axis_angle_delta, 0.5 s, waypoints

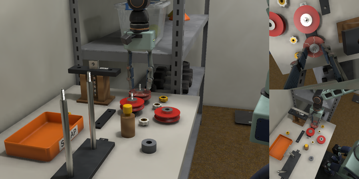R 496 -13 73, 0 1 -100, 98 22 0, 49. Base. Camera 22 854 405, 47 -82 -34, -87 -49 -1

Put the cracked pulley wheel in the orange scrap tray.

position: 0.0 0.0 -0.8; rotation: 0.08 -0.99 -0.12 0.2
base: 0.0 0.0 0.0
